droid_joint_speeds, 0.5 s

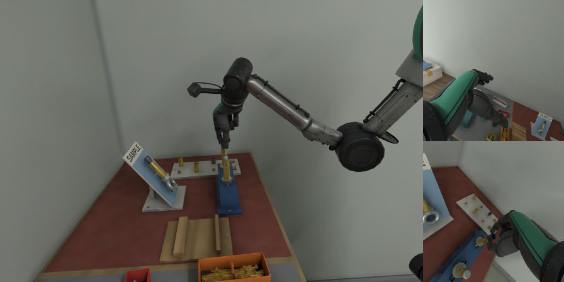R joints 26 14 10 105 -27 -111 52, 466 -443 150, 0 -1 -100, 18 -98 1, 11, tips 13 30 124, 17 66 126, 7 45 70, -10 41 62, -21 40 56. L joints 100 52 -38 131 71 -102 117, 393 118 569, 49 -63 -60, -82 -56 -8, 96, tips 15 12 123, 21 -106 124, 4 -106 125, -13 -107 122, -28 -104 102. Torso joints 308. Base. Camera 532 255 398, -4 -94 -33, -100 7 -7

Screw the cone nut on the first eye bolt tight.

[0.00, 0.00, 0.00, 0.00, 0.00, 0.00, 0.00, 1.00, -0.002, 0.029, -0.001, 0.003, -0.030, -0.003, 0.000, 0.000, 0.000, 0.000, 0.000, 0.000, 0.000, 0.000, 0.000, 0.00, 0.00, 0.00, 0.00, 0.00, 0.00, 0.00, 0.00, 0.000, 0.000, 0.000, 0.000, 0.000, 0.000, 0.000, 0.000, 0.000, 0.000, 0.000, 0.000, 0.000, 0.000, 0.000, 0.000, 0.000, 0.000, 0.000]
